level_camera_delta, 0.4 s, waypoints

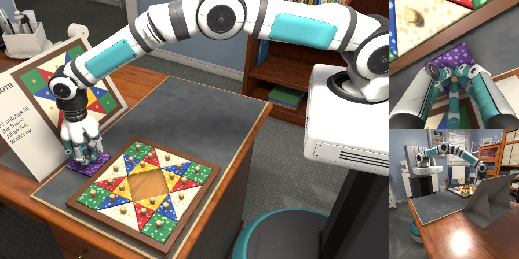R -310 662 689, 0 100 0, -94 0 34, 13, tips 0 -14 146, 14 -5 147, 9 12 147, -9 12 147, -13 -4 147. Base. Camera 704, 0 63 78, 100 -1 0

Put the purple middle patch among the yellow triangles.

R499494499500500500487t500508496i489504494m492489493r508490494l513504493 B500500500
